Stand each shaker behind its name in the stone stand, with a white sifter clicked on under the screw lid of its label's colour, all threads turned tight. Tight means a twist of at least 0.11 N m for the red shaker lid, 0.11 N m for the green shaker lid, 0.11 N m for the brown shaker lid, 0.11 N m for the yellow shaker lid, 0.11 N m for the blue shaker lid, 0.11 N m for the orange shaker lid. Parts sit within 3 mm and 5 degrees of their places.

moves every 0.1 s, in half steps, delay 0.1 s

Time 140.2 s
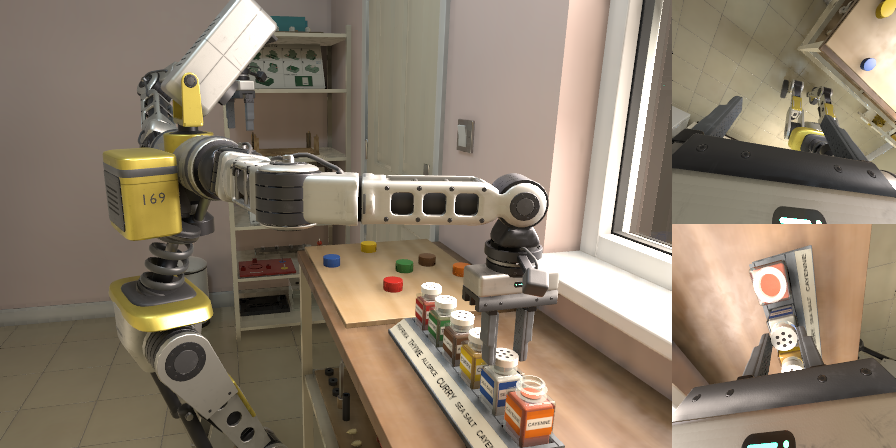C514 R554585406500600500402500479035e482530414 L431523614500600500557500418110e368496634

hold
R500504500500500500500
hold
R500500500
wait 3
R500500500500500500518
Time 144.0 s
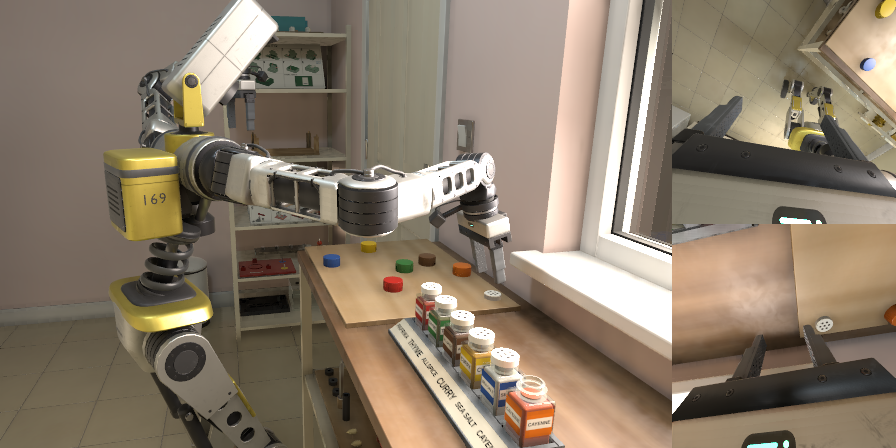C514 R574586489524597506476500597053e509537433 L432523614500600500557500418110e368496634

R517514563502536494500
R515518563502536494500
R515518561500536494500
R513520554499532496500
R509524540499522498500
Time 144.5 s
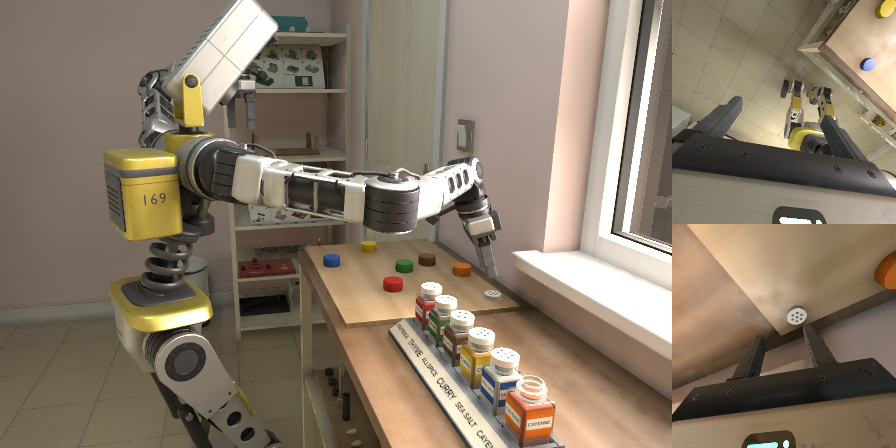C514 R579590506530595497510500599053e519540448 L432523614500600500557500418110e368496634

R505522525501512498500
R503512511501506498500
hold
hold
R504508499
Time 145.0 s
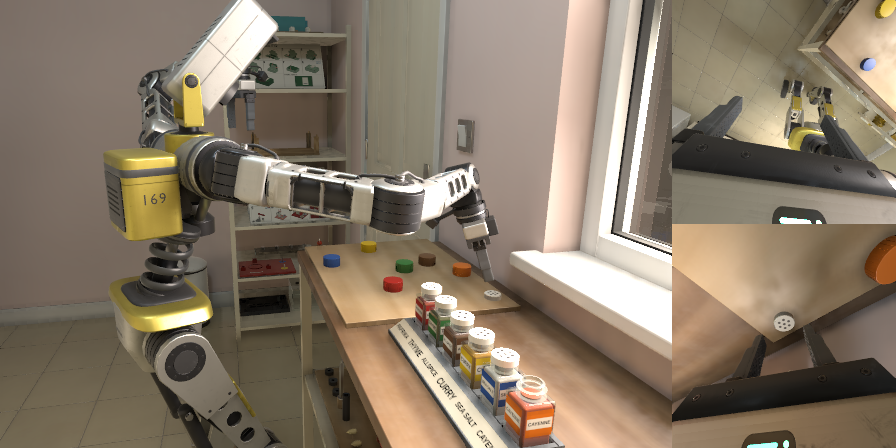C514 R580594511531595494519500598053e522542455 L432523614500600500557500418110e368496634

R507518498
R509526498
R511528499
R513530500
R513530500
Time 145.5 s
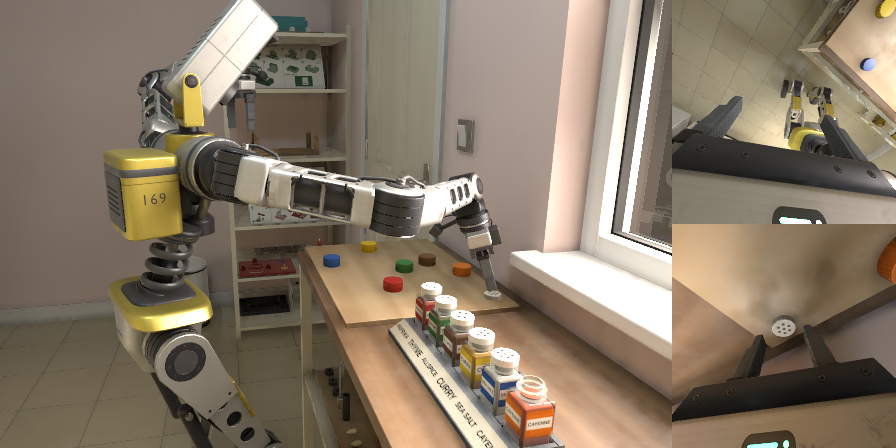C514 R582600511531595494519500598053e522544456 L432523614500600500557500418110e368496634

R509528498
R507522498
R504510499
hold
R500500500
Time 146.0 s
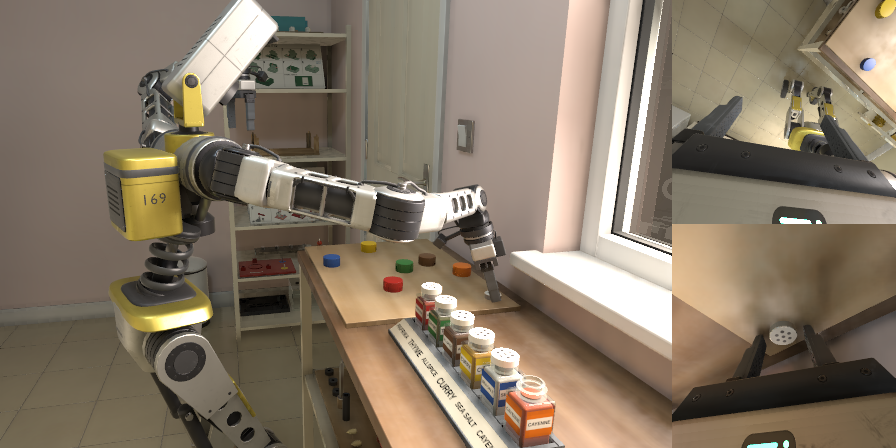C514 R584605510531595494519500598053e522546457 L432523614500600500557500418110e368496634

hold
R500500500500500500460
R500500500500500500460
R500500500500500500460
R500500500500500500490
R500500500500500500490
R500500500500500500490
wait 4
R488480498
R475460495
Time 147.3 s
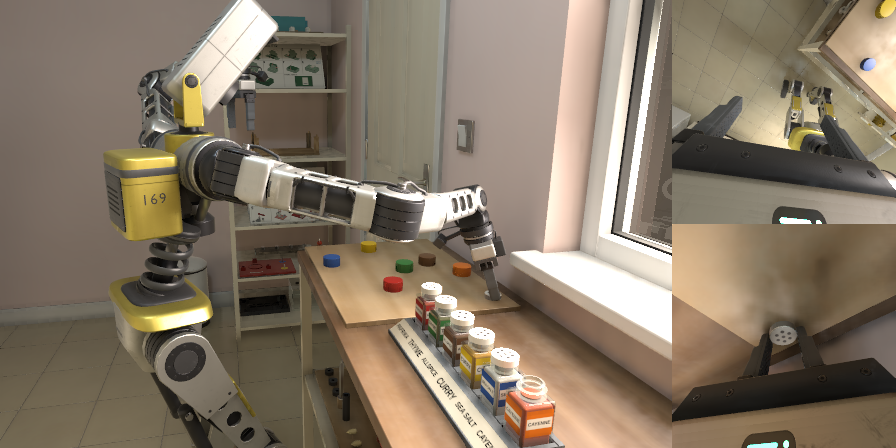C514 R584605510531595494519500598035e522546457 L432523614500600500557500418110e368496634

R467448469
R468448440
R473458417500502500500
R478470404499504502500
R483476397
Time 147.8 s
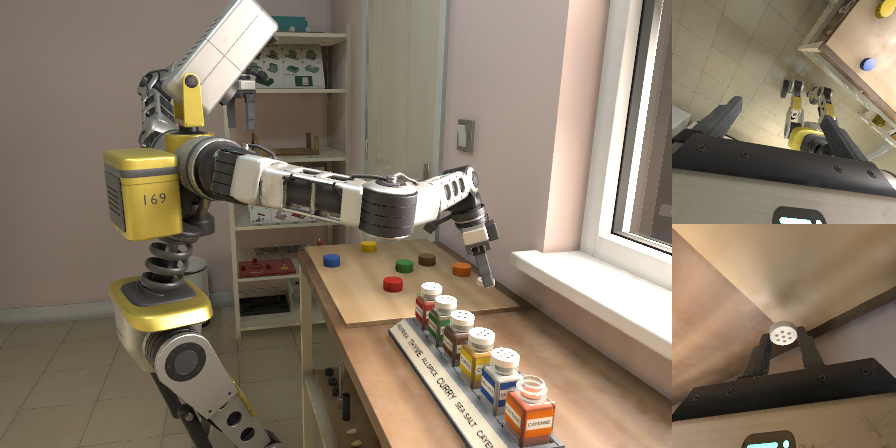C514 R576593498531595494520499598035e517541443 L432523614500600500557500418110e368496634

R483478395500502500500
R483478395500504500500
R485478397
R485478397500504500500
R483478395
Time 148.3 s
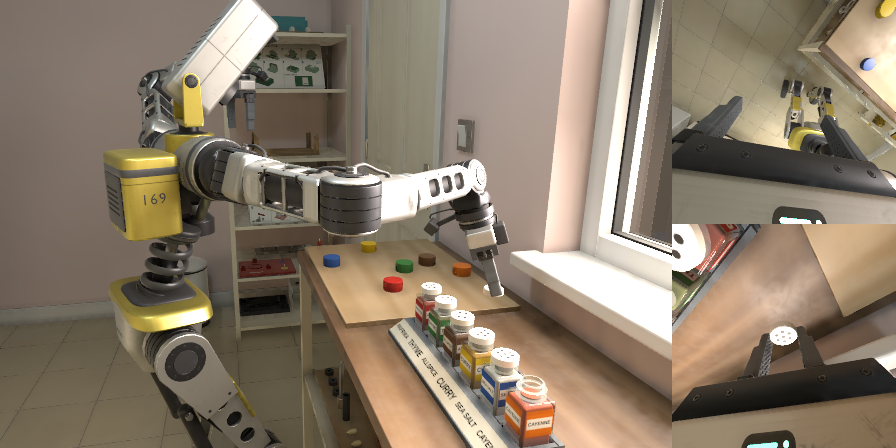C514 R572586470531595493522499597035e501534425 L432523614500600500557500418110e368496634

R485478397499504502500
R485478397499504502500e445490467
R485478395500504500500
R485478395500504500500
R483478397498504499500
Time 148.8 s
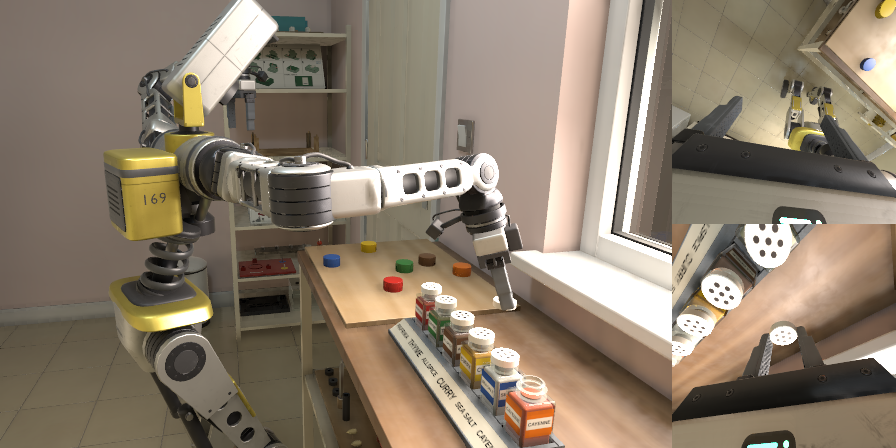C514 R567580441530595493526499597035e485530415 L432523614500600500557500418110e368496634

R485478397498504499500
R485478397
R483478397500502500500e469498491
R483480395500504500500e477506493
R485484397
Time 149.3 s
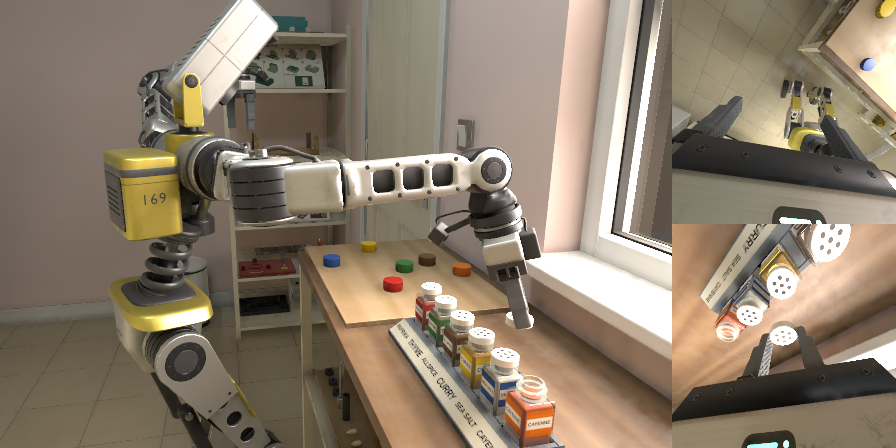C514 R562574412530595492529499596035e474528411 L432523614500600500557500418110e368496634

R488504409498502499500
R489524426498502499500
R494536457
R498536487
R500522500
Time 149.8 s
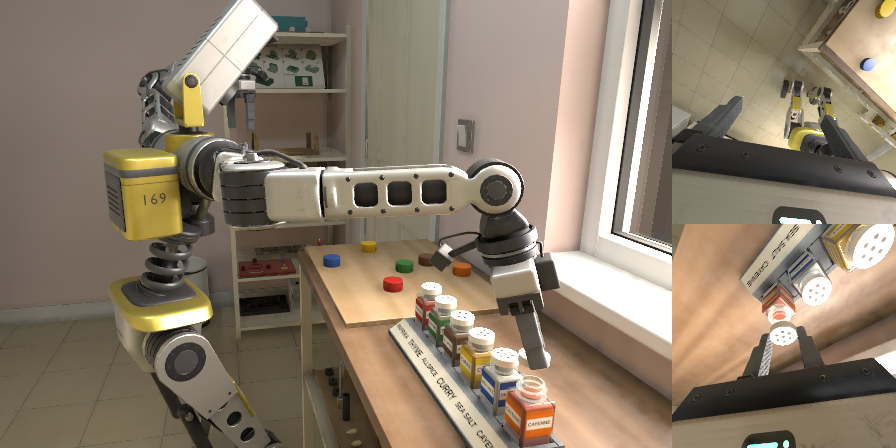C514 R559577390530595491531499595035e472529410 L432523614500600500557500418110e368496634

hold
R500502500
hold
hold
R500502500
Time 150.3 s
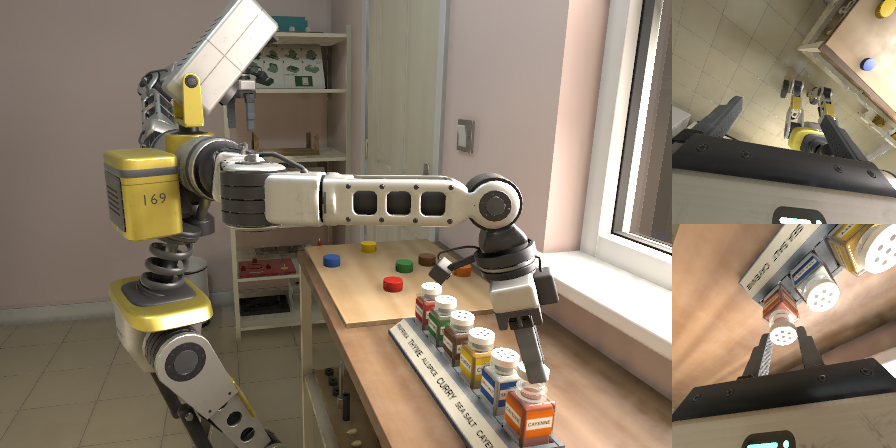C514 R559580390530595491531500595035e472529410 L432523614500600500557500418110e368496634

R500504500
R500508500
R500510500
R500510500
R500510500
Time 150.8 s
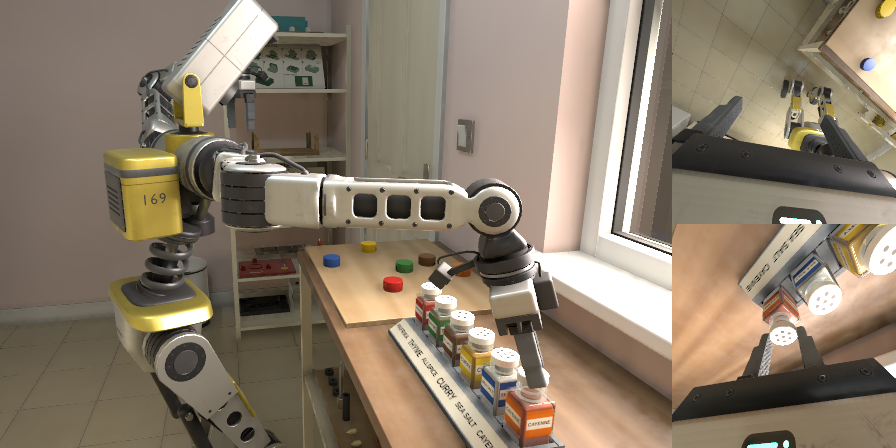C514 R559582390530595491531500595035e472529410 L432523614500600500557500418110e368496634

R502510501
R502510501
R499510502
R499512502
R500516500
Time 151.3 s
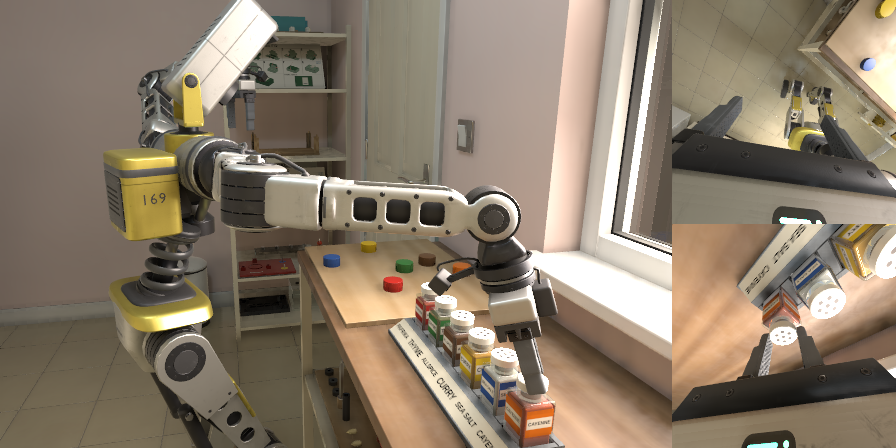C514 R559584390530595490531500595035e472529410 L431523614500600500557500418110e368496634

R500520500
R500524500
R501526502
R501530502
R502504499501500502500
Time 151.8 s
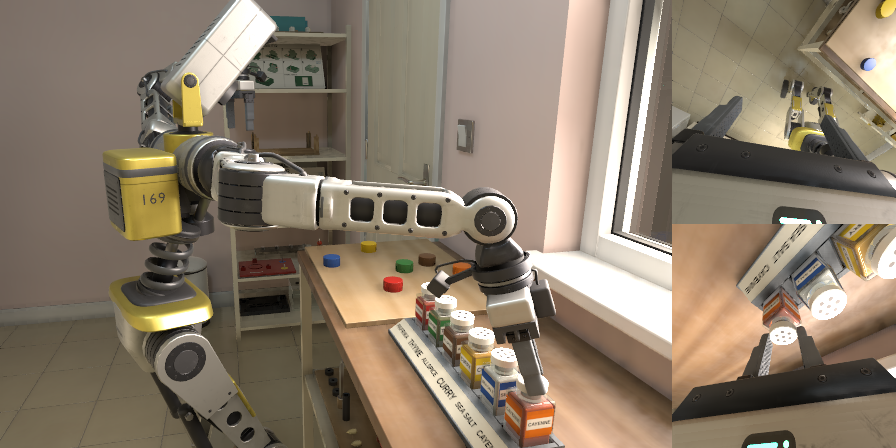C514 R559584390532594490531500595035e471529410 L431523614500600500557500418110e368496634

R502504501
hold
hold
hold
hold
R500502500500500500500
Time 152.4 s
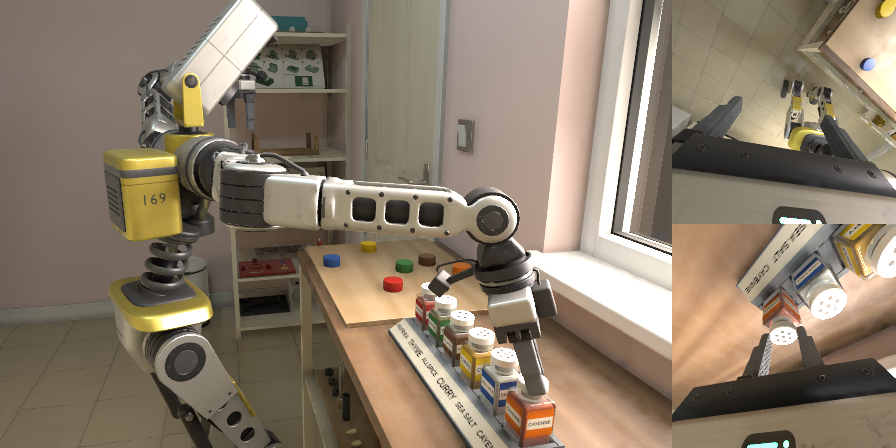C514 R559584390531595490531500595035e471529410 L432523614500600500557500418110e368496634

hold
hold
hold
R500500500
hold
hold
hold
R500500500500500500520
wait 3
R500498500
R499482502501500502500
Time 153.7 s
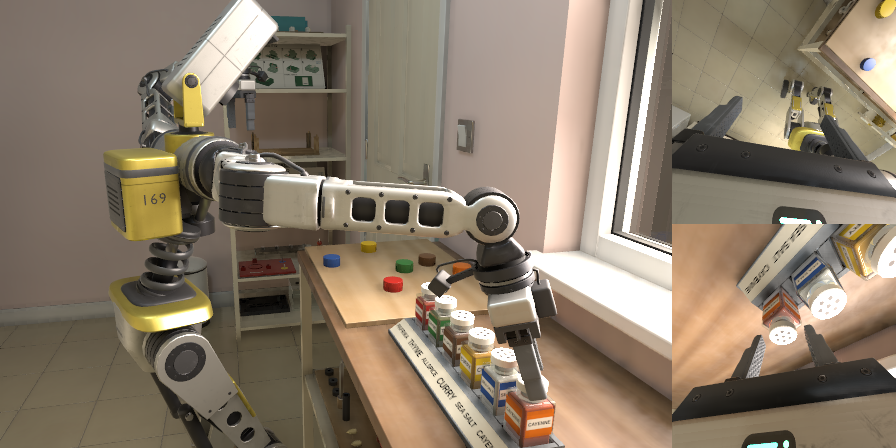C514 R559584390531595490531500595055e471529410 L432523614500600500557500418110e368496634

R497462510501498502500
R493456538501486504500
R488460563501474504500
R482478580502466507500
R480494590502464507500e490500497
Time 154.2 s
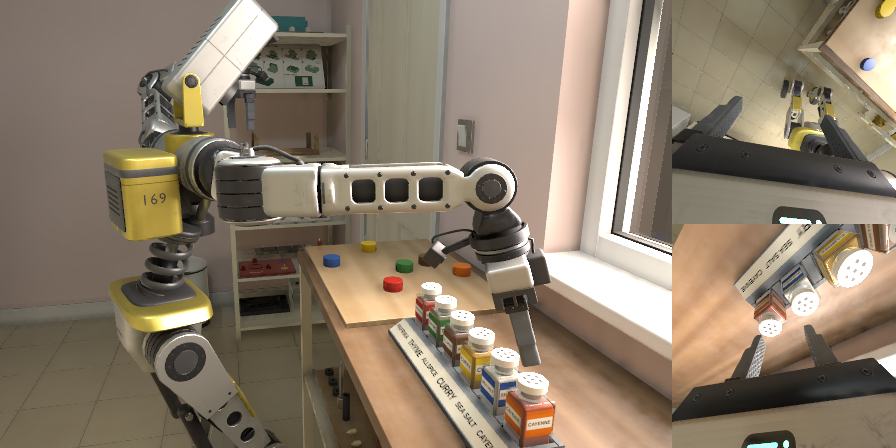C514 R557575398529595494521500598055e470527410 L432523614500600500557500418110e368496634

R480504594500464506500e492506498
R481506592500464506500e496504499
R479506592500464506500e500500500
R480504594500464506500e508498502
R481504592500466508500e516504503
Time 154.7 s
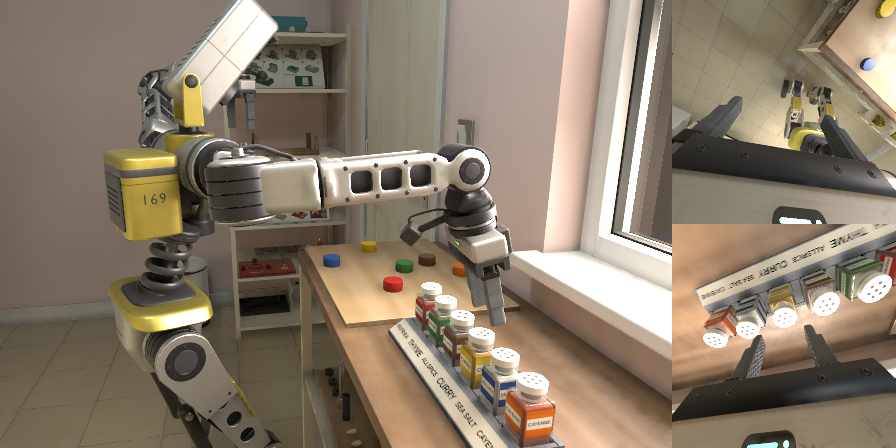C514 R552575423524597503486500599055e468527409 L432522614500600500557500418110e368496634

R479506592500466508500
R479506592500464506500
R480506590498464506500
R481504592498464506500
R479504592498464506500
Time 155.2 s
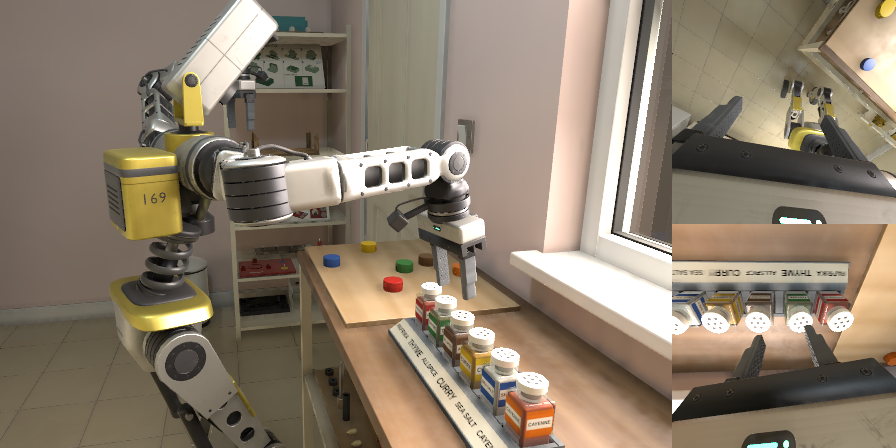C514 R546576449516598508454500589055e474527411 L432523614500600500557500418110e368496634

R480506590496464505500
R480506590496464505500
R480504590496466505500
R480504590496466505500
R480506590494464505500
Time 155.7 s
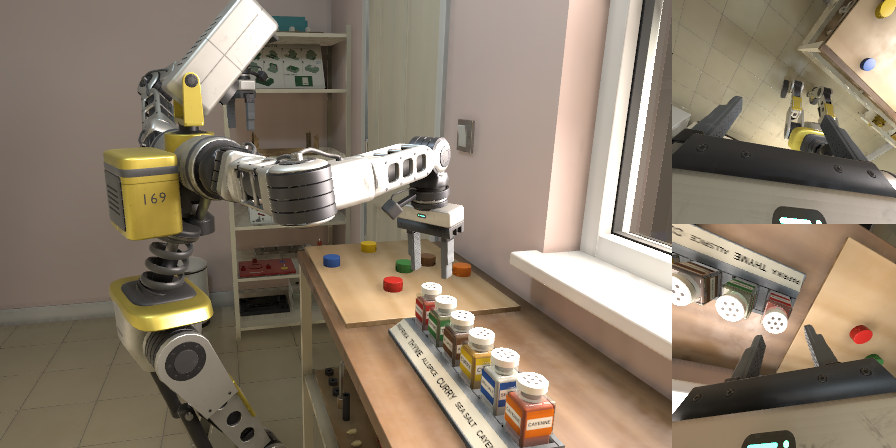C514 R540578474508599509426500568055e488529416 L432523614500600500557500418110e368496634

R480506590495464503500
R481504590495464503500
R480504588495464503500
R480504588495466503500
R482506589495466503500e561512575
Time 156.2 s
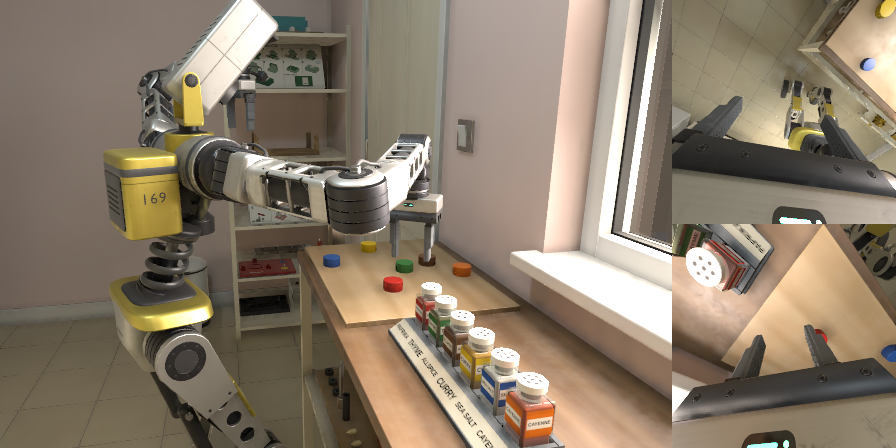C514 R535579499502600505408500538055e507536431 L432523614500600500557500418110e368496634

R483516587495464503500e554512579
R482526580494466500500
R486546561496472501500
R491562539498478501500
R495558517500488500500
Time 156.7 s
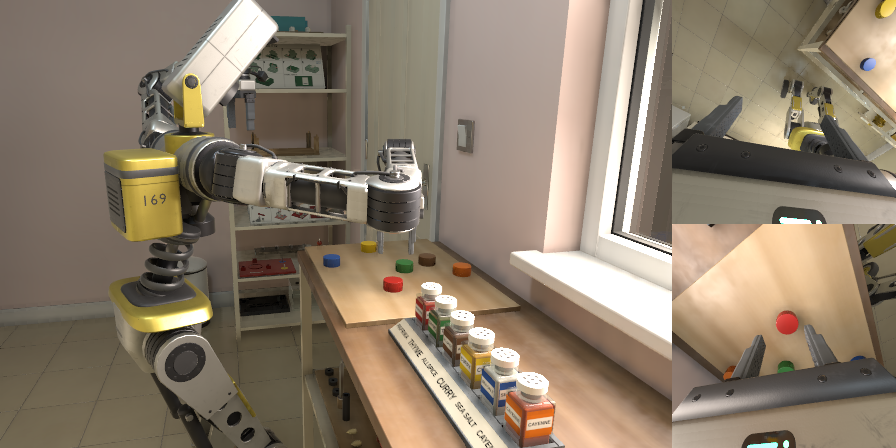C514 R530586521500600499400500507055e521541451 L432523614500600500557500418110e368496634

R501544504
R500524500500500500500
hold
R500500500
hold
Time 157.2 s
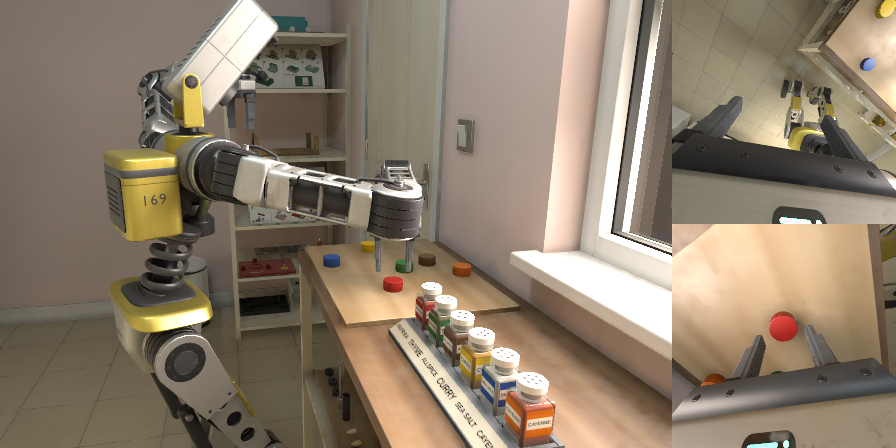C514 R530595524499600498400499502055e521544453 L432523614500600500557500418110e368496634

R500502500
R500518500
R501536498
R502540499
R502534501
R499524502
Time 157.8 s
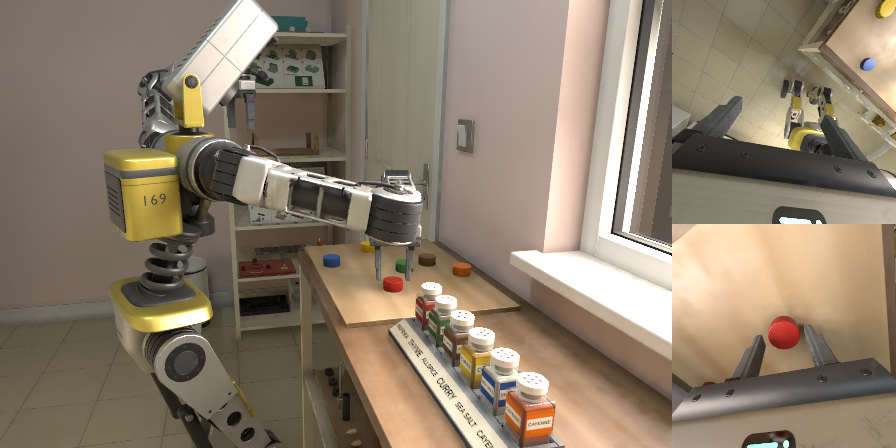C514 R530602523499600498400499502055e521546453 L432523614500600500557500418110e368496634

R500514500
R501506498
hold
hold
hold
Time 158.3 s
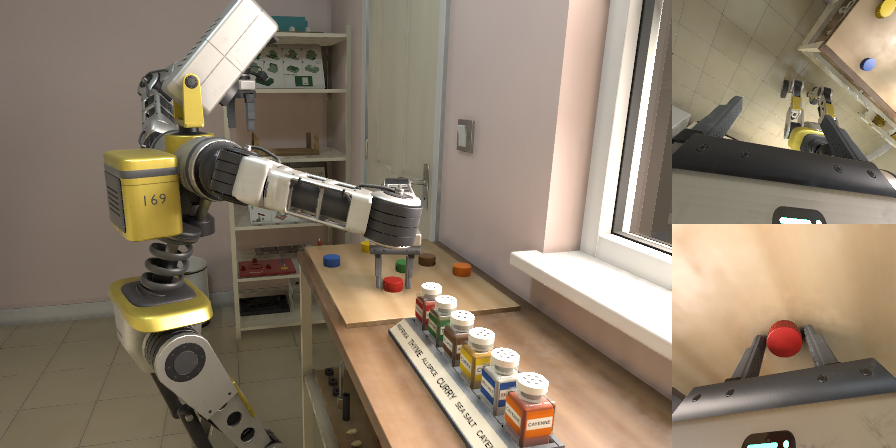C514 R530605523499600499400499502055e521548453 L432523614500600500557500418110e368496634

R500500500500500500460
R500500500500500500460
R500500500500500500460
R500500500500500500490
R500500500500500500490
R500500500500500500490
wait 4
R501480498
R501460490500498500500
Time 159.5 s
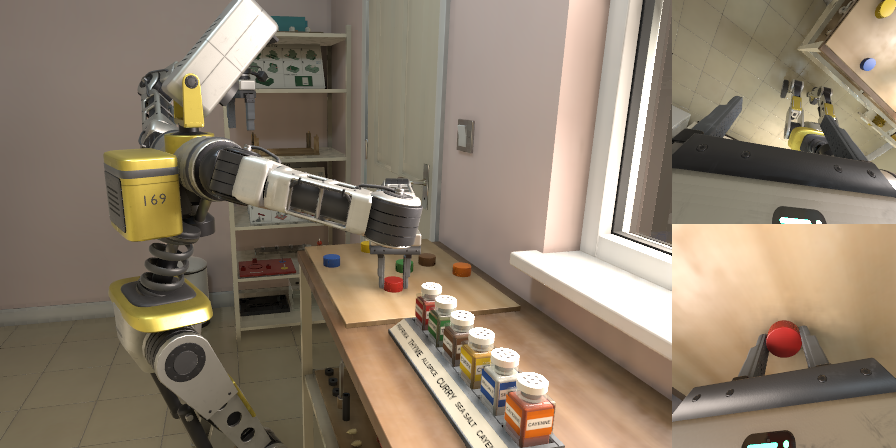C514 R530605523499600499400499502043e520548453 L432523614500600500557500418110e368496634

R505448470500486500500
R509446448500476500500
R514448431500470500500
R517454422500466500500
R518458418500466500500
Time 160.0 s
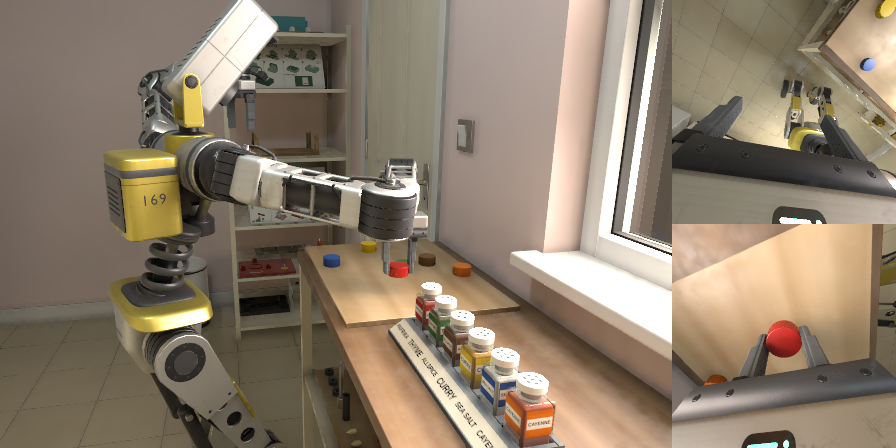C514 R532592513500600499401500486043e516541443 L432523614500600500557500418110e368496634

R517464413498468499500
R517466413498466499500
R517466413499466502500
R517468413500466500500
R517472413500466500500
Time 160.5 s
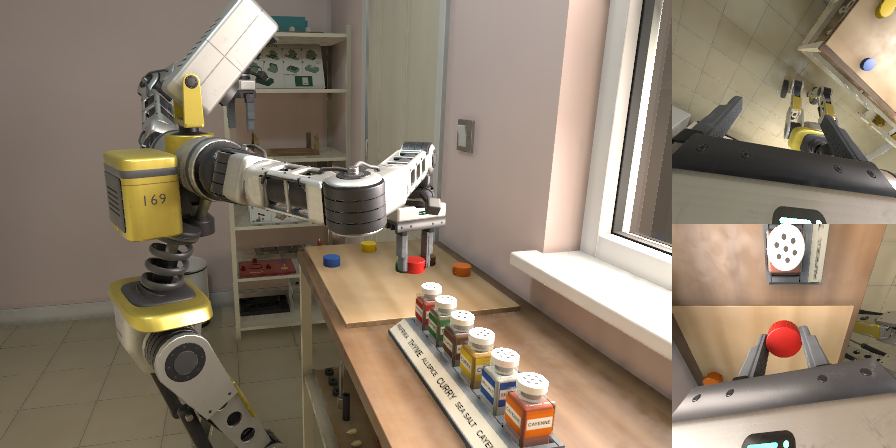C514 R537582489500600499411500455043e503535426 L432523614500600500557500418110e368496634

R516480419500470500500
R514492431498474499500
R510508453498482499500
R505520475
R503516490500498500500
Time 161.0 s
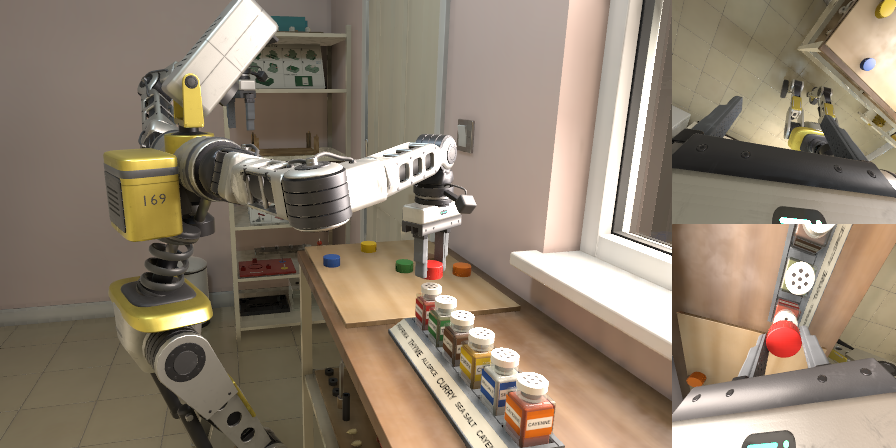C514 R541578469501600499425500434043e491531418 L432523614500600500557500418110e368496634

hold
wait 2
R500502500
R500504500
R500506500
R500510500
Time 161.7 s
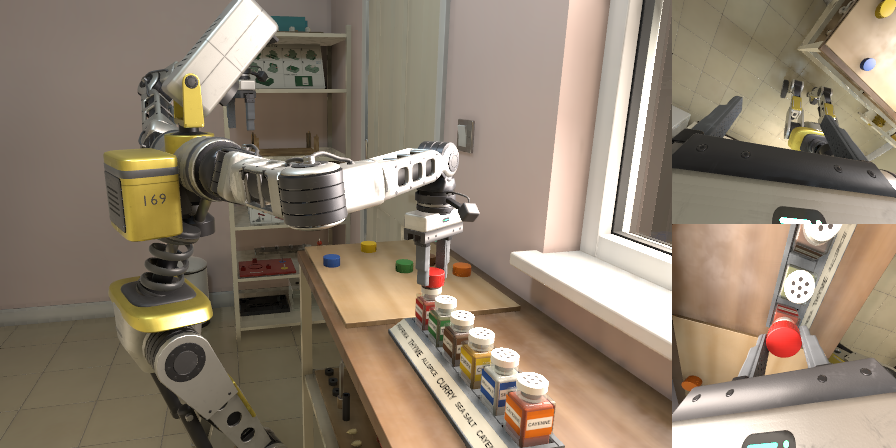C514 R541580468501600499426500433043e490530417 L432523614500600500557500418110e368496634

R500512500
R500510500
R500510500
R500510500
R500510500
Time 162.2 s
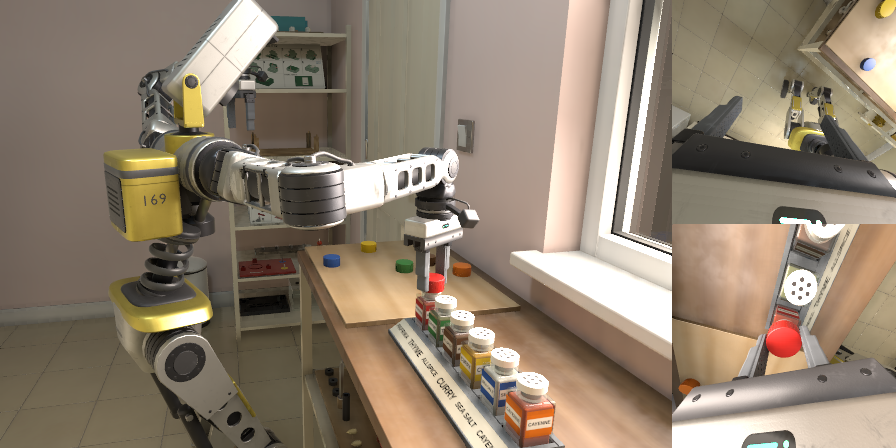C514 R541583468501600499426500433043e490530417 L432523614500600500557500418110e368496634

R500510500
R500512500
R500512500
R500514500
R500500500
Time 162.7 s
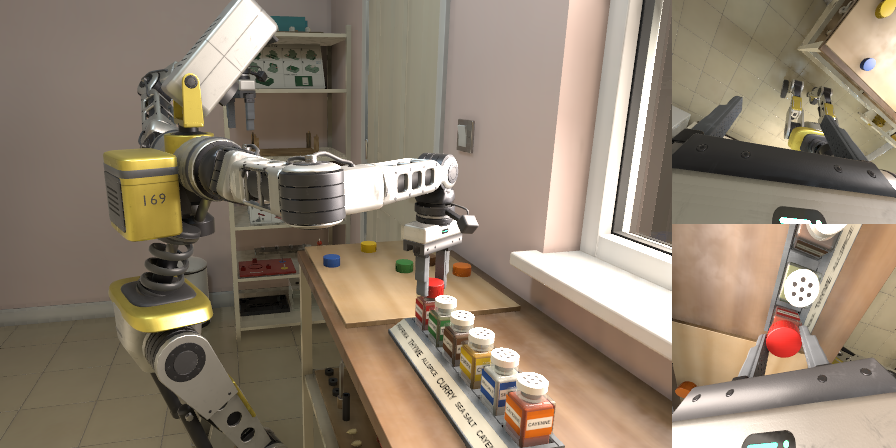C514 R541585468501600499426500433043e490530417 L431523614500600500557500418110e368496634

hold
hold
hold
hold
hold
R500502500500546500500
